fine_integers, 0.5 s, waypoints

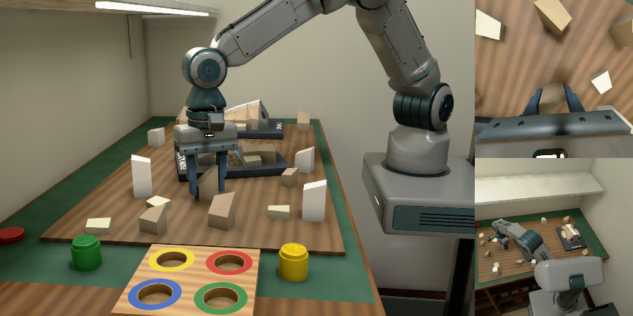R 533 337 34, 0 0 -100, 87 49 0, 44. Base. Camera 372 1103 334, 13 -95 -30, -99 -13 0
53252,33692,3357,15911,27087,53,4427,0,0,0

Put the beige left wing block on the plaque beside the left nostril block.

53802,29187,8561,20446,23724,-7,3439,5,0,1
